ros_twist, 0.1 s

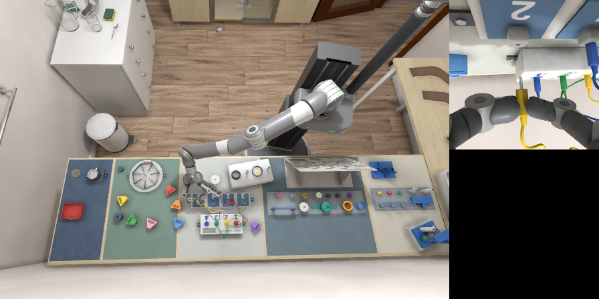R 606 -539 870, 79 34 -51, -33 94 12, 5, tips 0 -16 157, 30 126 156, 0 12 162, -30 126 155. Base. Camera 765 -396 2279, -33 -3 -94, -18 98 3

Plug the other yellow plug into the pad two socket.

twist: {linear: {x: -0.004, y: -0.002, z: -0.053}, angular: {x: 0.00, y: 0.00, z: 0.00}}
gripper: {position: 0.000}
thumb: {thumb_x: 0.000, thumb_y: 0.000, thumb_z: 0.000}
index: {index_x: 0.000, index_y: 0.000, index_z: 0.000}
middle: {middle_x: 0.000, middle_y: 0.000, middle_z: 0.000}
ring: {ring_x: 0.000, ring_y: 0.000, ring_z: 0.000}
cmd_vel: {linear: {x: 0.000, y: 0.000}, angular: {z: 0.00}}
